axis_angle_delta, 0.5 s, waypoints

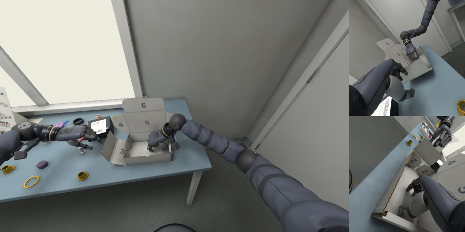R 490 44 17, 8 0 -100, 2 100 0, 28, tips 14 16 124, 15 75 125, 6 44 73, -10 40 65, -21 39 58. L 492 324 102, 7 -45 -89, -14 88 -46, 28, tips 15 -17 124, 15 -77 125, 6 -44 75, -10 -40 66, -21 -39 60. Base. Camera 131 -8 551, 76 -8 -65, -10 -99 0

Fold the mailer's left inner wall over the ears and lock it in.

right position: 0.1 -0.4 -1.4; rotation: -0.92 0.39 -0.08 1.5; gripper: 3.0; thumb: 0.0 0.0 0.0; index: 0.0 0.3 0.1; middle: 0.0 0.0 -0.1; ring: 0.0 0.0 0.0; little: 0.0 0.0 0.0
left position: 0.3 -5.0 -2.7; rotation: -1.00 -0.07 0.01 4.0; thumb: 0.0 0.0 0.0; index: 0.0 0.0 0.0; middle: 0.0 0.0 0.0; ring: 0.0 0.0 0.0; little: 0.0 0.0 0.0
base: 0.0 0.0 0.0
